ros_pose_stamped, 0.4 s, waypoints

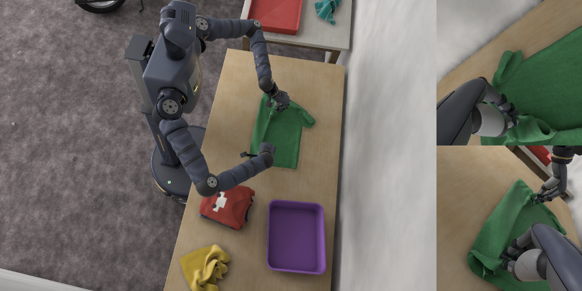R 474 -134 816, -1 4 -100, -2 100 4, 0, tips 14 43 124, 22 53 126, 3 44 124, -13 47 122, -28 49 109. L 514 146 824, -7 -1 -100, -98 -17 7, 0, tips 17 -40 125, 21 -52 126, 8 -50 127, -12 -47 122, -28 -49 109. Base. Camera 469 -887 2382, -13 43 -89, 97 24 -2
right_pose: {position: {x: 0.4738, y: -0.1340, z: 0.8164}, orientation: {x: 0.009, y: -1.000, z: -0.019, w: 0.002}}
right_gripper: {position: 0.0000}
right_thumb: {thumb_x: 0.0144, thumb_y: 0.0433, thumb_z: 0.1242}
right_index: {index_x: 0.0222, index_y: 0.0525, index_z: 0.1263}
right_middle: {middle_x: 0.0032, middle_y: 0.0437, middle_z: 0.1237}
right_ring: {ring_x: -0.0128, ring_y: 0.0472, ring_z: 0.1219}
right_little: {little_x: -0.0280, little_y: 0.0493, little_z: 0.1095}
left_pose: {position: {x: 0.5138, y: 0.1464, z: 0.8245}, orientation: {x: 0.766, y: -0.642, z: -0.023, w: 0.028}}
left_gripper: {position: 0.0000}
left_thumb: {thumb_x: 0.0169, thumb_y: -0.0396, thumb_z: 0.1251}
left_index: {index_x: 0.0213, index_y: -0.0522, index_z: 0.1262}
left_middle: {middle_x: 0.0079, middle_y: -0.0499, middle_z: 0.1265}
left_ring: {ring_x: -0.0124, ring_y: -0.0473, ring_z: 0.1217}
left_little: {little_x: -0.0277, little_y: -0.0488, little_z: 0.1095}
base: {forward: 0.0000, left: 0.0000, turn_left: 0.000}

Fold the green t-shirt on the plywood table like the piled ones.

right_pose: {position: {x: 0.4771, y: -0.1419, z: 0.8145}, orientation: {x: 0.005, y: -1.000, z: -0.016, w: -0.001}}
right_thumb: {thumb_x: 0.0195, thumb_y: 0.0774, thumb_z: 0.1054}
right_index: {index_x: 0.0186, index_y: 0.0296, index_z: 0.1152}
right_middle: {middle_x: 0.0049, middle_y: 0.0372, middle_z: 0.1197}
right_ring: {ring_x: -0.0127, ring_y: 0.0480, ring_z: 0.1218}
right_little: {little_x: -0.0277, little_y: 0.0496, little_z: 0.1094}
left_pose: {position: {x: 0.5259, y: 0.1534, z: 0.8221}, orientation: {x: 0.823, y: -0.568, z: -0.020, w: 0.026}}
left_thumb: {thumb_x: 0.0200, thumb_y: -0.0766, thumb_z: 0.1054}
left_index: {index_x: 0.0190, index_y: -0.0301, index_z: 0.1161}
left_middle: {middle_x: 0.0047, middle_y: -0.0384, middle_z: 0.1197}
left_ring: {ring_x: -0.0124, ring_y: -0.0475, ring_z: 0.1217}
left_little: {little_x: -0.0277, little_y: -0.0493, little_z: 0.1095}
